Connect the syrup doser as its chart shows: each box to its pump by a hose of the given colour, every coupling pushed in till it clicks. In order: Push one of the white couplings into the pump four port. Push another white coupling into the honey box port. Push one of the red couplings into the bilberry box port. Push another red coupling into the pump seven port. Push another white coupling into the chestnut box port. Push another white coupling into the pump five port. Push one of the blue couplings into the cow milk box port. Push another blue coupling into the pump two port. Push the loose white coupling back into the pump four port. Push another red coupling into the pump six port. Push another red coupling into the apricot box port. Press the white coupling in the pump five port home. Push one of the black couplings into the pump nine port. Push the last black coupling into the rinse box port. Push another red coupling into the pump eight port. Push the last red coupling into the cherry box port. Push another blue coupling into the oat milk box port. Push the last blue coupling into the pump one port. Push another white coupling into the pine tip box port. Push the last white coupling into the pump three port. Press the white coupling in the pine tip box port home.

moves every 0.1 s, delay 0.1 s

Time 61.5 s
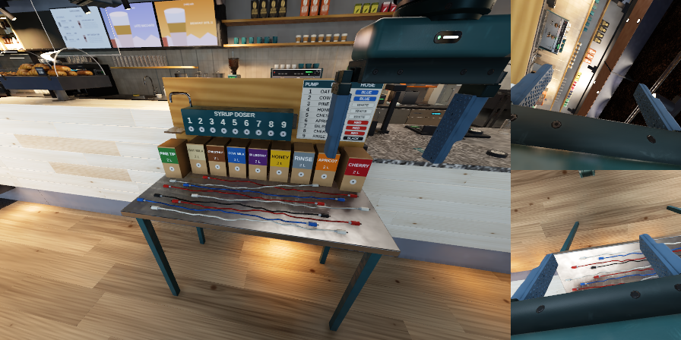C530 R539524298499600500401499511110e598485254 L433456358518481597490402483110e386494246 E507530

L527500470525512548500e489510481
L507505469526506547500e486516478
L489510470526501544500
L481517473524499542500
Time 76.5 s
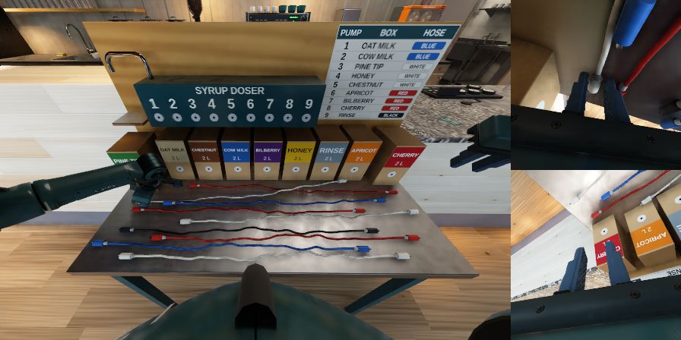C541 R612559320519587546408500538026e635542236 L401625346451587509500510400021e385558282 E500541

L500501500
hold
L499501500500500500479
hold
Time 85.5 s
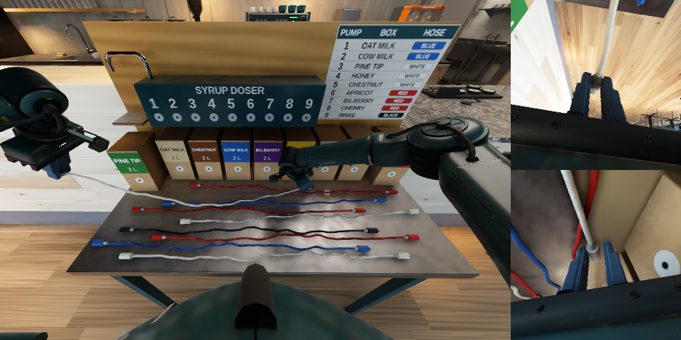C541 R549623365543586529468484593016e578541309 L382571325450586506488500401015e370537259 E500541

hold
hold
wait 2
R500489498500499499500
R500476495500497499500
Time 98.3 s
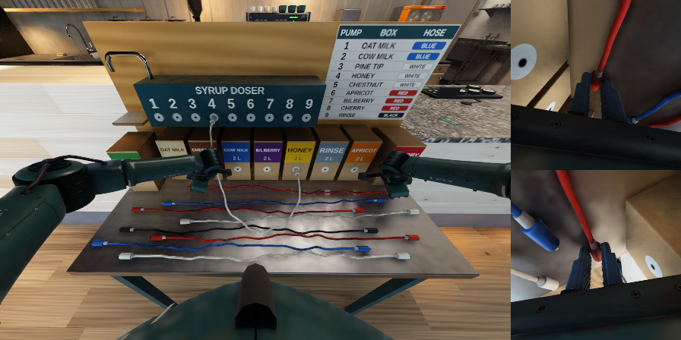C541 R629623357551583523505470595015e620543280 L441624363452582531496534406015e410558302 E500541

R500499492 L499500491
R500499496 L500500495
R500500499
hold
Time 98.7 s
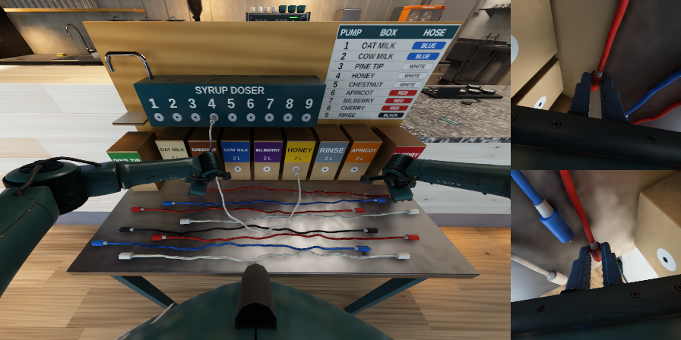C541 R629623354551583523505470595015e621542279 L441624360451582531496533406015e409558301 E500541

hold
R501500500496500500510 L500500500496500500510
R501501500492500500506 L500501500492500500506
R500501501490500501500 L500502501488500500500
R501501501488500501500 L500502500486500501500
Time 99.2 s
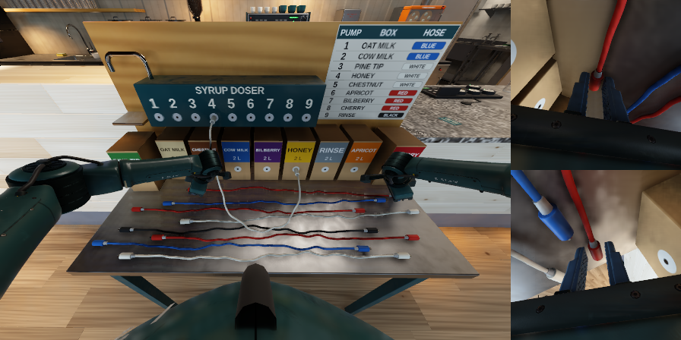C541 R629623354551585517505478597025e619542282 L440624360451584524496525403020e411557302 E500541

R501501500487500500500 L500502500486500501500
R501501500487500500500 L501501500486500500500
R500502500490500501500 L501502500489500500500
R500503500494500501500 L500503500493500501500
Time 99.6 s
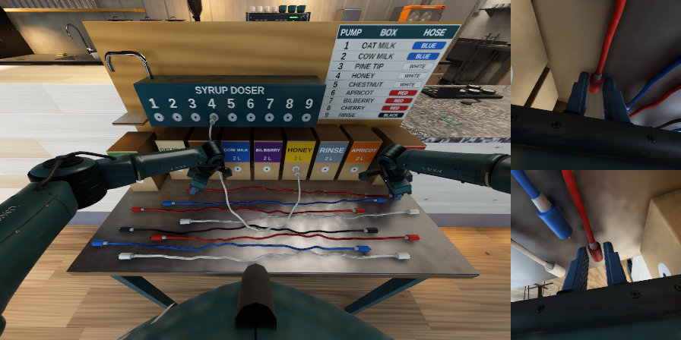C541 R630623354550587501505496600021e613543288 L441624360451587506496504400021e418557305 E500541

hold
L499501500499500500500
hold
R500500500500500500479 L500501500500500500480
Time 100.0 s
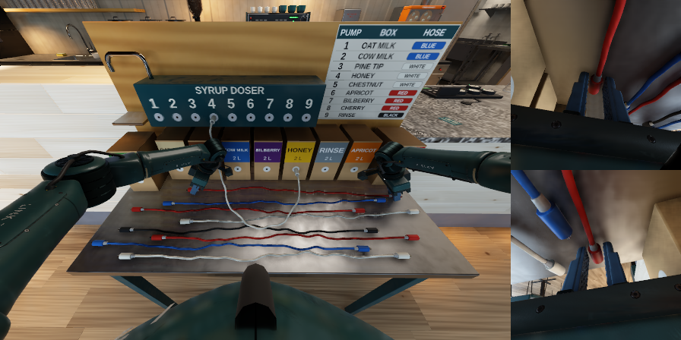C541 R630624354549587498505500600021e612544289 L441625360450587502496500400020e419558306 E500541

hold
hold
hold
hold
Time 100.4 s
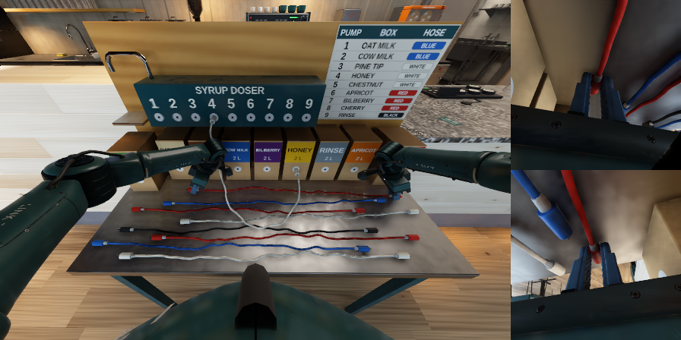C541 R630624354549587498505500600014e612544289 L441625360450587502496500400014e419558306 E500541

hold
R491495500 L489494499
R481489499 L478485497
R470483499 L468475495
R464479498 L464467494
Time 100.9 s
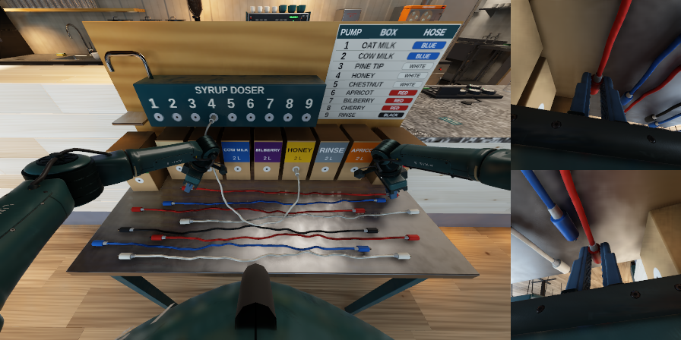C541 R622620354549587498505500600014e612541289 L432619359450587502495500400014e411554303 E500541

R462475497 L470459494500503500500
R463472497500499500500 L480451494500506500500
R470466498500497500500 L493448494500508500500
R477461498499495500500e499479499 L503446494499509500500e491470493
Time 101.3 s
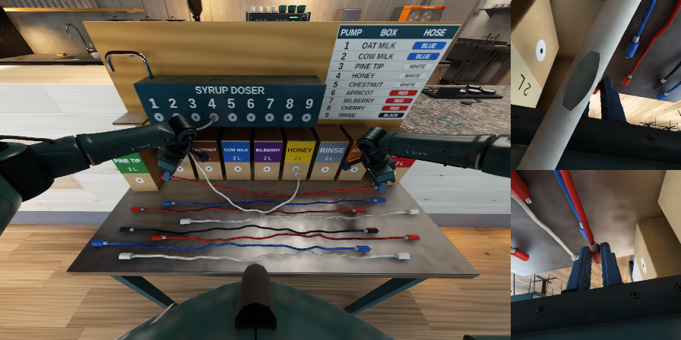C541 R606607352550587499502500600014e611535290 L423599356451587507487501401014e399544297 E500541

R485456499499493500500 L507445495499510501500e495461495
R492453499500491500500 L508445495500511500500e498453494
R496453499500490500500 L512447494500512500500e500455492
R496453499499490500500 L517449494500513500500e504459492
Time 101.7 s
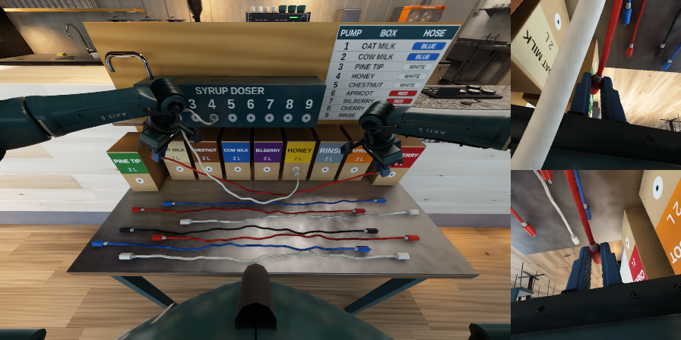C541 R602587352549587506489500599014e613526286 L427575353453587515470501404014e397526294 E500541

R495452500499489500500 L525455495499515500500e508467495
R493453500500488500500 L532464495499517500500e511470496
R490456501500487500500 L538476495500519500500e514477500
R487458502500485500500 L541486496500519500500e515486504
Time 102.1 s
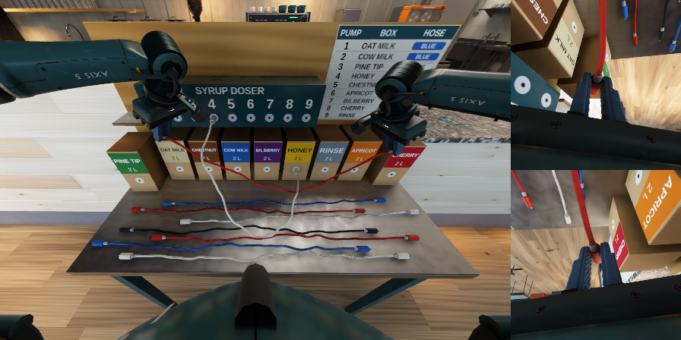C541 R598567351547587515471500596014e614518282 L440559351458587526447500415014e402512293 E500541

R483465502500484500500 L545496497500519500500
R482473503500484500500 L548502497500519500500
R480480503499483500500 L550506496500519499500
R478485504500483500500 L550508496500519499500
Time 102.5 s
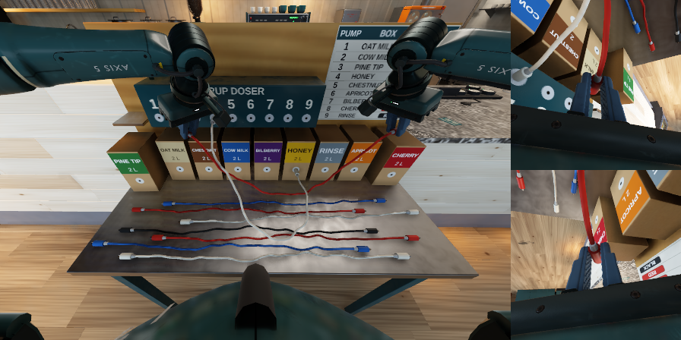C541 R590554352543587526447500585014e614514280 L460559349467587537425500434014e410511297 E500541

R477490504500484500500 L550508497500519500500
R477494504500484500500 L550508497500519500500
R477495504500484501500 L550508496500519499500
R476495504499483501500 L551508496500519499500
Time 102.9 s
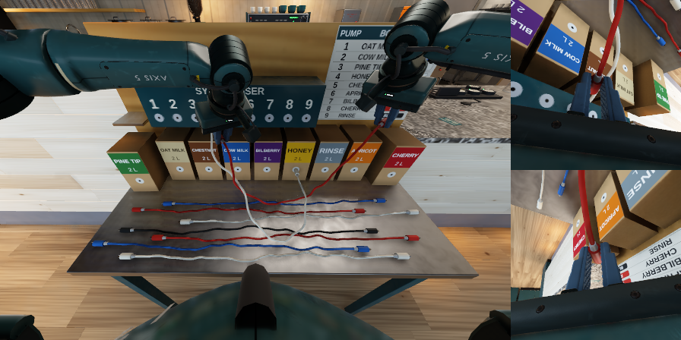C541 R580550354535587536428500569014e612512281 L483563348479587545409500458014e422512302 E500541

R476496504500483500500 L550511497500519500500
R476496503500484500500 L550515498500519500500
R475496503500483500500 L547525500500518499500
R475496503500483500500 L542533504500516499500
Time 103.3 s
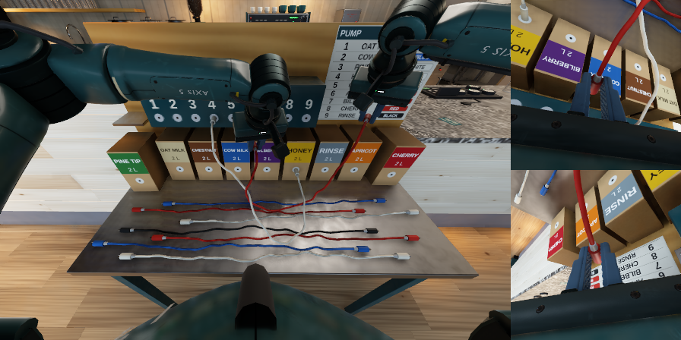C541 R569548355525586544412501548014e611512282 L504570347493587549401500485014e435516307 E500541

R476496504500484501500 L532542508500512500500
R476495504499483501500 L522548511500508500500
R476495503499483500500 L511551514501505499500
R475495502500484500500e494496503 L504552515
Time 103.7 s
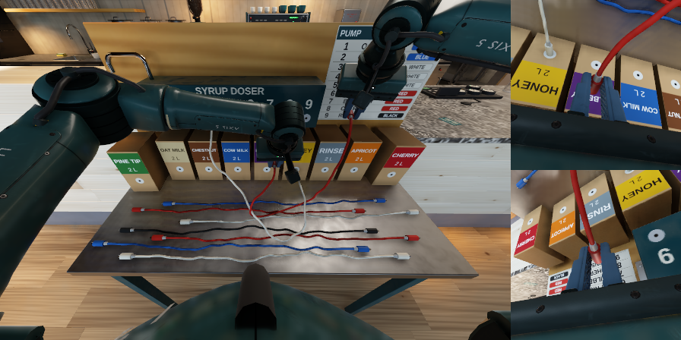C541 R559546357513587548403500524014e609512284 L515590352500587550400500499014e443528310 E500541

R476496502500485500500 L500552515
R479496502500486500500 L499549514500500500500
R484497502500489501500 L499538511
R489497501500492501500 L499526507
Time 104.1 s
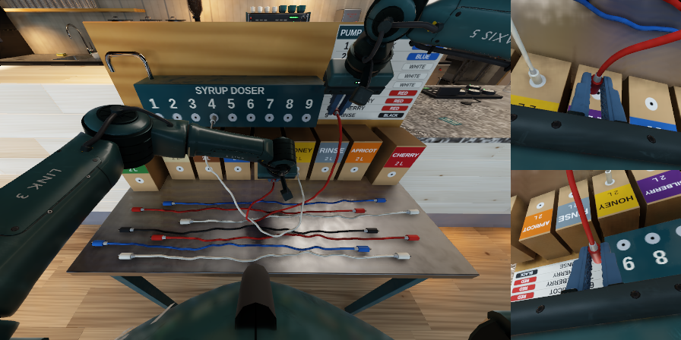C541 R550544357502587550400500504014e607510285 L516610357501587549400500500014e447539311 E500541

R494498500 L498513504
R498500500500499500500 L499505501
hold
hold
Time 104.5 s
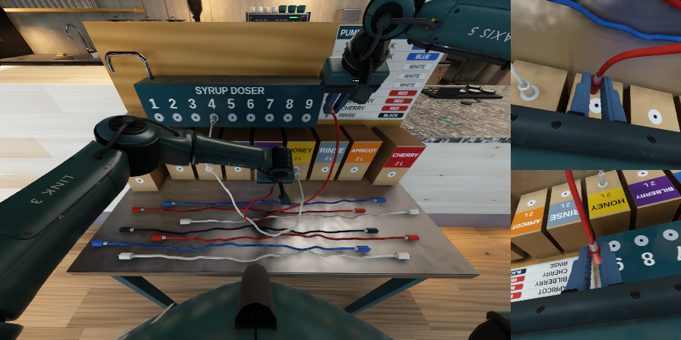C541 R548544358500587550400500500014e606511286 L515614359501587550400501500014e447542311 E500541

hold
hold
hold
hold
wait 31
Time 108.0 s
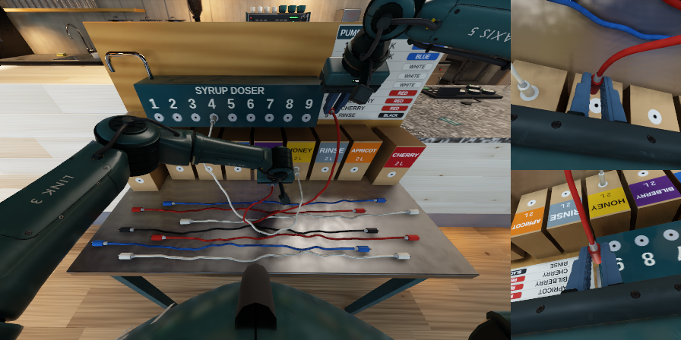C541 R548544358500587550400500500014e606511286 L515614359501587550400501500014e447541311 E500541

hold
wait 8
L495498509501499500500
L490497518
L490498520501499500500
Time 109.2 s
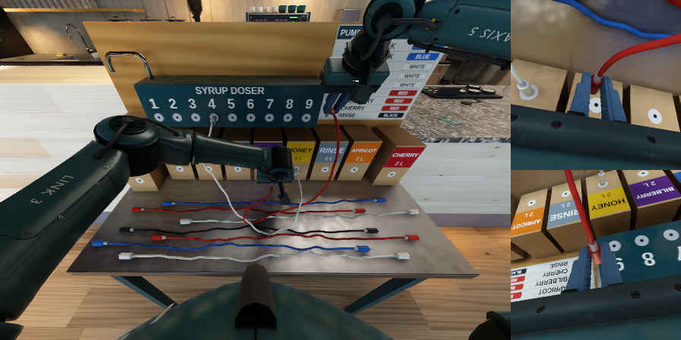C541 R548544358500587550400500500014e606511286 L514613361500586550400501499014e446541311 E500541

L493498518
L496499514501500500500
L499500511
L500500510
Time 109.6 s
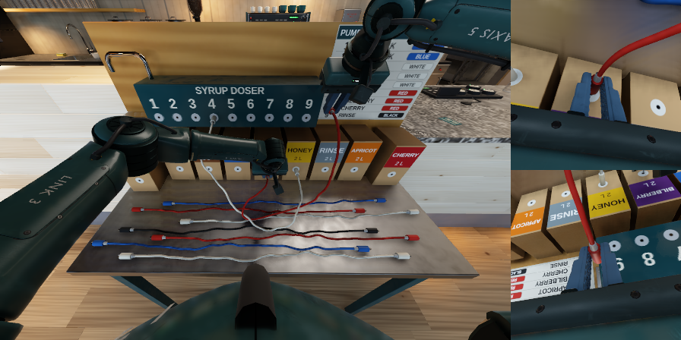C541 R548544358500587550400500500014e606511286 L511613368500586551400501499014e446542311 E500541

L499499511
L499499513
L499499515
hold
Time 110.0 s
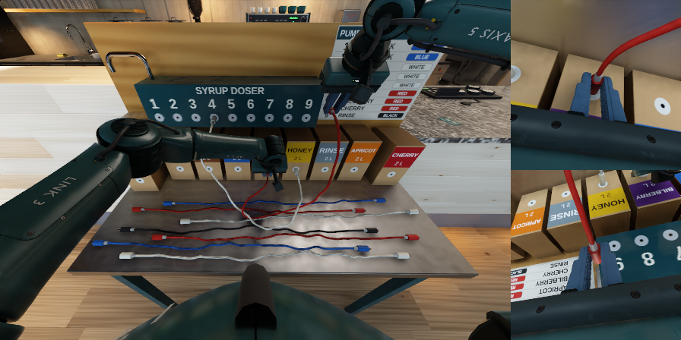C541 R548544358500586550400500500014e607511286 L512613371500587550400501499014e448543311 E500541

L499499510
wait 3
L499499510
hold
L499500504
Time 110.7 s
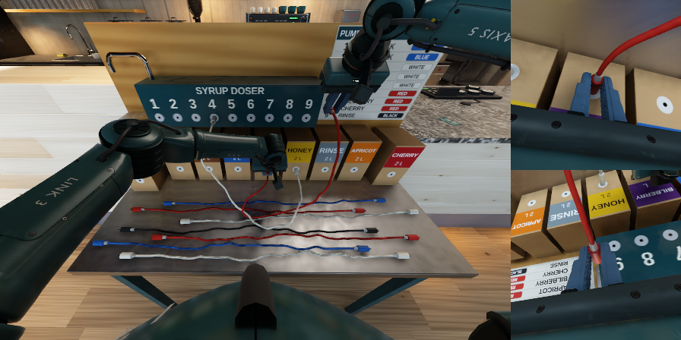C541 R548544358500586550400500500014e607511286 L512613371500587549400500499014e448543311 E500541

L499500498
L499500497
hold
hold
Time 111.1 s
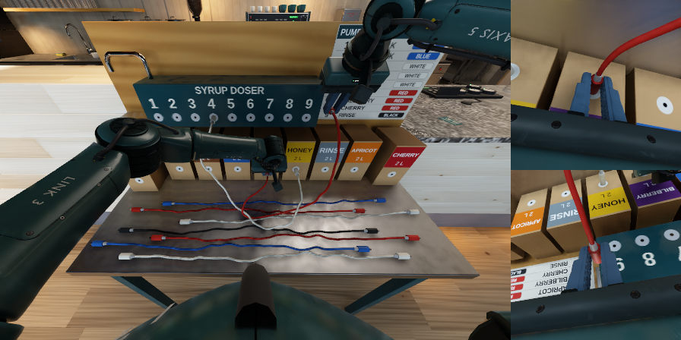C541 R548544358500587550400500500014e606511286 L511613371501586552400501499014e447542311 E500541

L500499499500500500500
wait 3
L500500500
hold
hold
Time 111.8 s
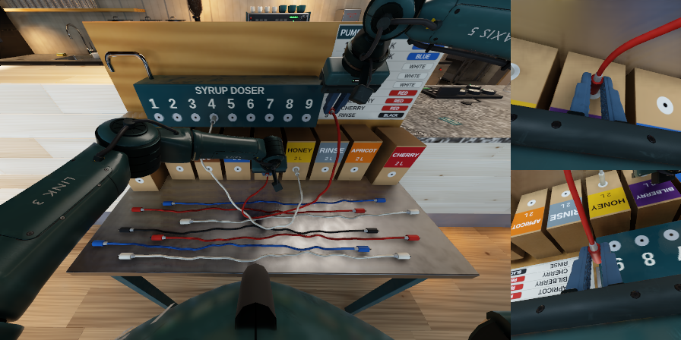C541 R548544358500587550400500500014e606511286 L511613371501586552400501499014e447543311 E500541

hold
L500500499500500500512
L500500498
L500500498500499501500
L499500499
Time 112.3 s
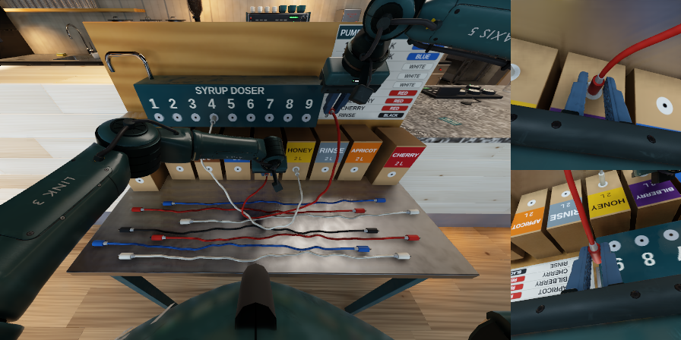C541 R548544358500587550400500500014e607511286 L511613370501586552400501499026e447542311 E500541

hold
hold
L500500501
hold
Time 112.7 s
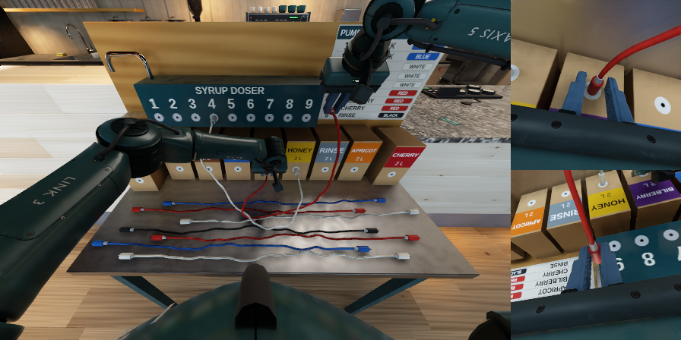C541 R548544358500587550400500500014e607511286 L511613370500586552400500499026e447542311 E500541

hold
hold
L500490494
L500479488
L500473480
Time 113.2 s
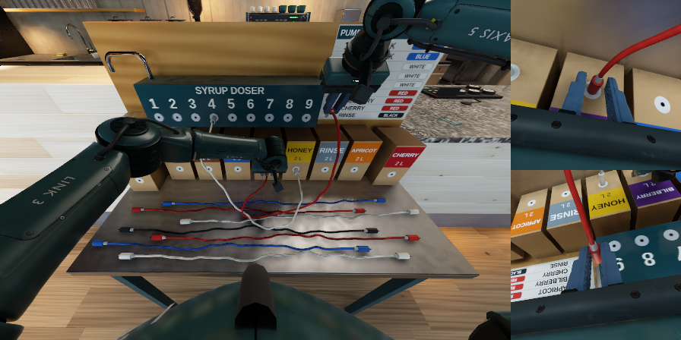C541 R548544358500587550400500500014e606511286 L511610369500586552400500499026e445539311 E500541

R499500500 L501472472
R495500500 L501471463
R488501500 L500472458
R481501500 L500472456
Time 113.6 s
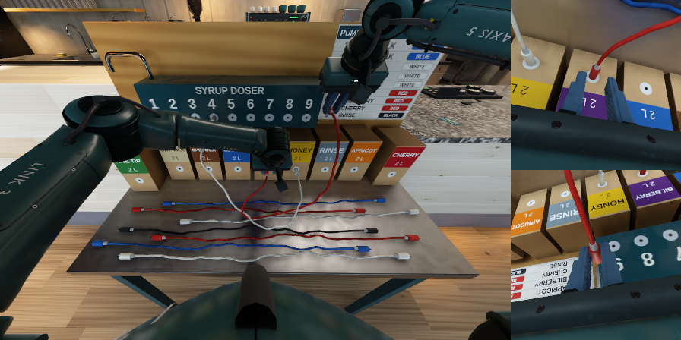C541 R546544358500587550400500500014e605510287 L511597355500586552400500499026e440530310 E500541

R476501501 L500473455
R472501501 L500473455
R468502501 L498473456499499499500
R467502501 L489475458499495499500
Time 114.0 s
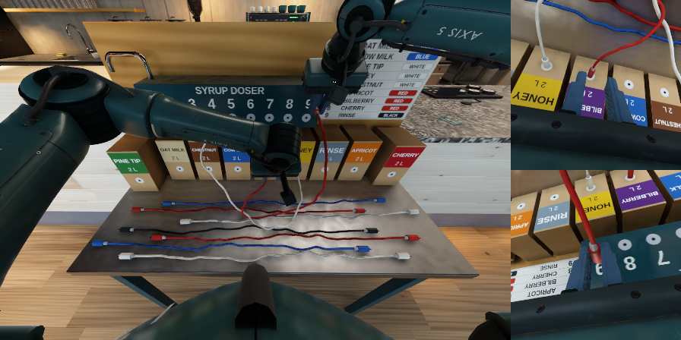C541 R535545358500587550400500500014e596508293 L511585335499585552400500499026e438521308 E500541

R467501501 L478480462499491500500
R467502501 L466489475499486500500
R467503501 L458497487499483500500
R468507503e473497510 L454501494499482500500
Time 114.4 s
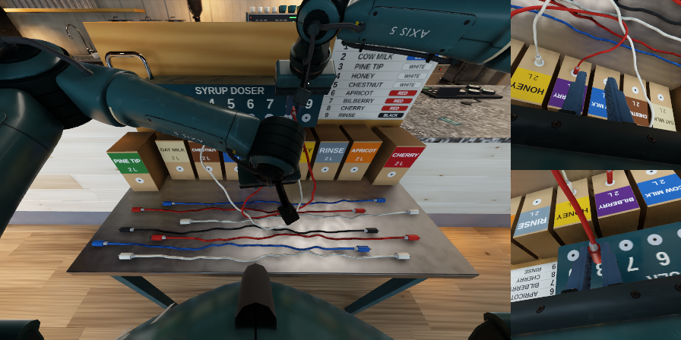C541 R521545358500587550400500501014e585507298 L500578322492586551402501483026e430516306 E500541

R471512505500499500500e475500509 L453503496499481500500
R479519508e481506509 L453504496499481500500
R486524510 L454504496499482500500
R493524510 L456503497499483500500e470499488
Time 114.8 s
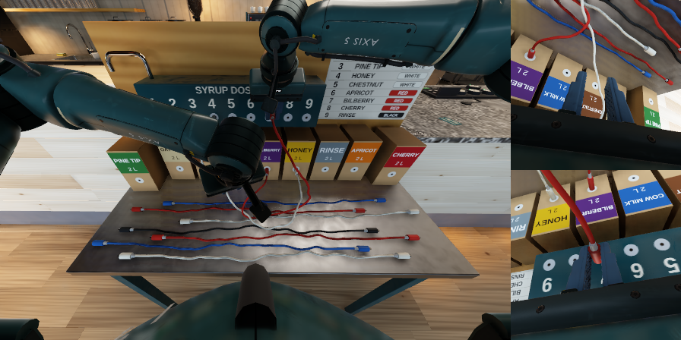C541 R510552361500587550400501500014e576509302 L479579319479586546410501456026e416517302 E500541

R497520508 L459503497499484501500
R500515506 L468502497499487501500
R501511505 L478501498499491500500
R501506502 L489500499500495500500
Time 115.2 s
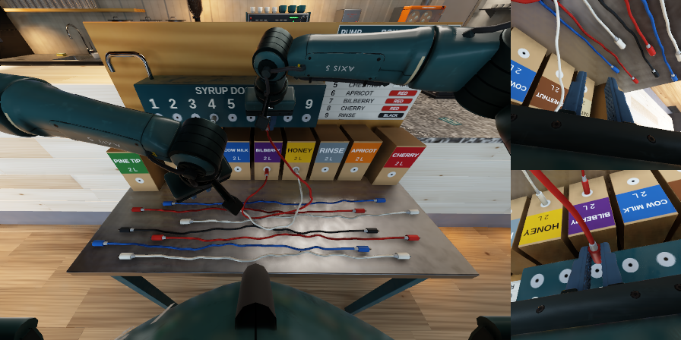C541 R508560365500587550400500500014e575512304 L463581318469587539422500438026e406517297 E500541

hold
hold
L500500500
R499500500
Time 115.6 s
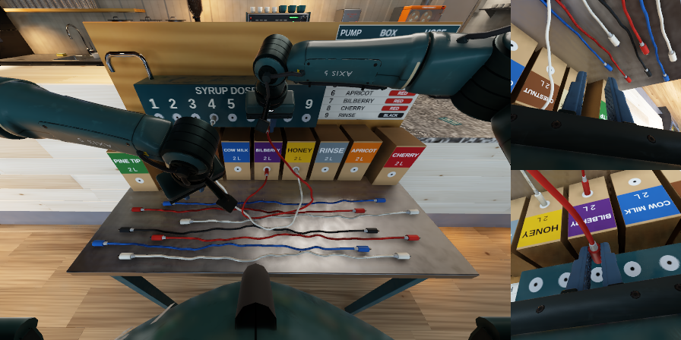C541 R508561365500587550400500500014e575512304 L461581318468587538423500436026e405517297 E500541

hold
R500500500
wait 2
R503498508
R507496517501500500500
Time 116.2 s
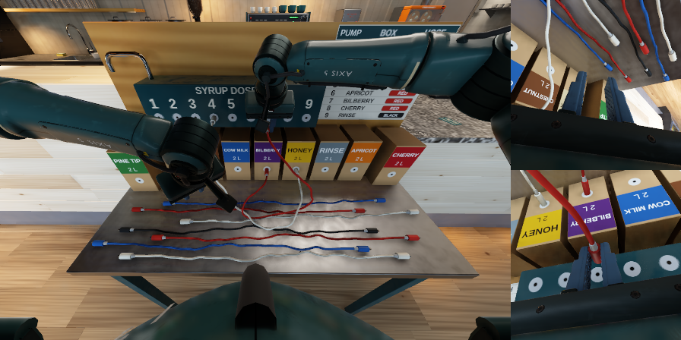C541 R508561365500587550400500500014e575513304 L461581318468587538423500436026e405517297 E500541

R506497519
R504498517
R502499513
R501500510
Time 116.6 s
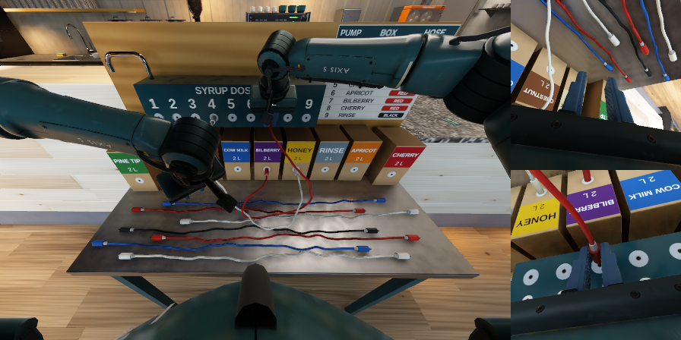C541 R511560373500586550400500500014e573514305 L461581318468587538423500436026e405517297 E500541

R500500509
R500500509
R500500511
R500500513 L500501501
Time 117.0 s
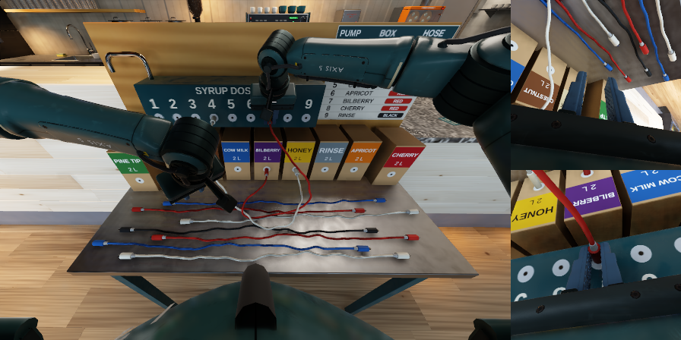C541 R511560376500587549400500500014e571515306 L461580318468587538423500436026e405518298 E500541

R500501512
hold
R500501508503500500500
hold
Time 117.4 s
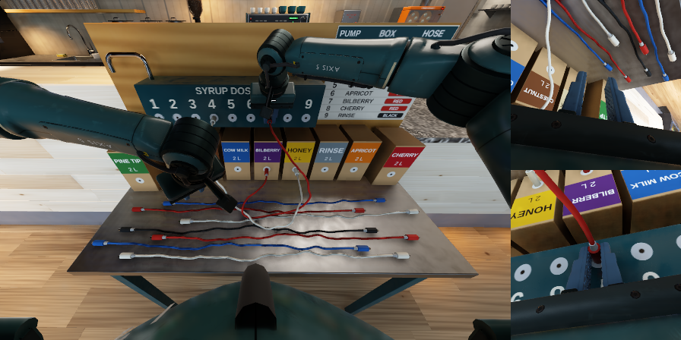C541 R511560378500587549400500500014e570515307 L461580318468587539423501436026e405518298 E500541

hold
R500500503
R500500499
R500500498
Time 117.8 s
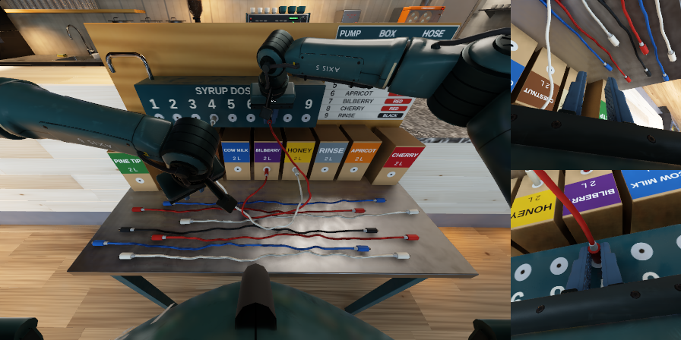C541 R511560377501586550400501500014e571515306 L461581318468587538423500436026e405518297 E500541

hold
hold
R500500500
hold
